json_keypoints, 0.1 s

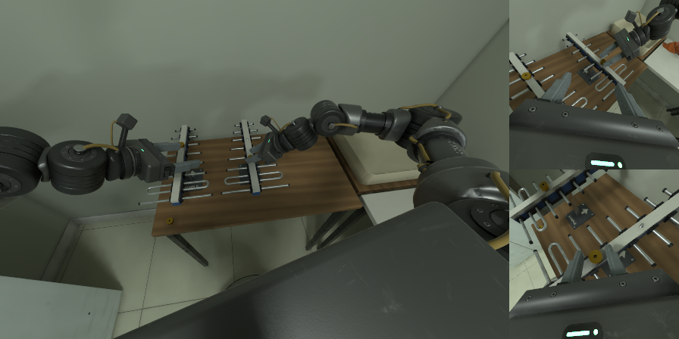R 535 -168 190, 45 58 -68, 79 -61 0, 40. L 487 34 321, 37 -76 -53, -90 -44 0, 80. Base. Head -21 53. Camera 119 -26 683, 57 -21 -80, -35 -94 0
{"right": {"points": [481.3, -237.9, 271.5, 511.4, -150.0, 189.7, 558.9, -186.9, 189.7]}, "left": {"points": [442.3, 125.9, 384.9, 442.3, 12.3, 321.6, 532.2, 56.7, 321.2]}, "base": [0.0, 0.0, 0.000], "head": [-0.358, 0.921]}

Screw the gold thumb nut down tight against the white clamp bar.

{"right": {"points": [494.8, -230.7, 284.7, 509.0, -151.6, 190.6, 559.9, -183.7, 190.5]}, "left": {"points": [442.4, 126.1, 384.8, 442.6, 12.5, 321.4, 532.4, 57.1, 321.1]}}
